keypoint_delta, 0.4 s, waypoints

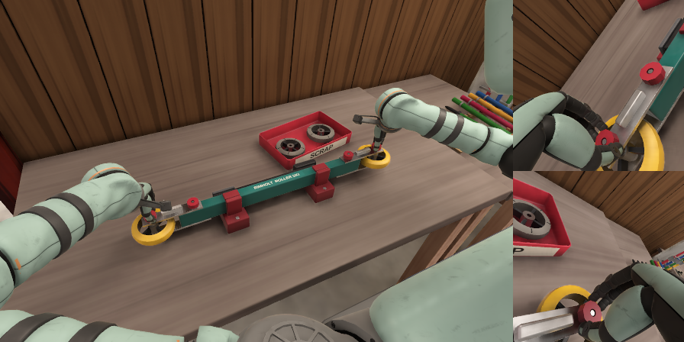R 354 529 699, 0 100 1, 43 -1 90, 23, tips 11 21 104, 18 56 106, 3 57 105. L -237 530 435, 0 100 0, 18 0 -98, 20, tips 21 -23 104, 17 -57 105, 2 -55 105. Base. Camera 636, 0 67 74, 100 -1 0

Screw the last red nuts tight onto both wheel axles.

R501489499491500482509500518t501488500i498513499m500512500 L500488499505501479497501523t494514500i500488500m500486500 B500500500
